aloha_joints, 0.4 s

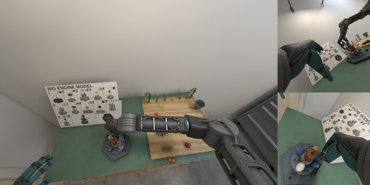R joints 66 20 -86 102 52 -56 26, 449 110 102, -1 0 -100, 51 86 0, 7, tips 16 31 124, 16 60 125, 6 45 63, -10 43 56. L joints 93 132 -137 126 11 40 38, 299 376 150, 64 -42 -64, -55 34 -76, 96, tips 15 12 123, 21 -106 124, 4 -106 125, -13 -107 122. Torso joints 502. Base. Camera 235 -9 720, 62 -8 -78, -12 -99 0
[1.615, 2.298, -2.390, 2.198, 0.200, 0.703, 0.665, 1.00, 0.015, 0.012, 0.123, 0.021, -0.106, 0.124, 0.004, -0.106, 0.125, -0.013, -0.107, 0.122, 1.146, 0.352, -1.499, 1.781, 0.908, -0.981, 0.459, 0.07, 0.016, 0.031, 0.124, 0.016, 0.060, 0.125, 0.006, 0.045, 0.063, -0.010, 0.043, 0.056, 0.502, 0.000, 0.000, 0.000]

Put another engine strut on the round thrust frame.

[1.621, 2.295, -2.398, 2.194, 0.201, 0.704, 0.661, 1.00, 0.015, 0.012, 0.123, 0.021, -0.106, 0.124, 0.004, -0.106, 0.125, -0.013, -0.107, 0.122, 1.163, 0.460, -1.480, 1.835, 0.919, -0.994, 0.491, 0.27, 0.015, 0.019, 0.124, 0.015, 0.076, 0.125, 0.006, 0.043, 0.073, -0.010, 0.040, 0.065, 0.504, 0.000, 0.000, 0.000]
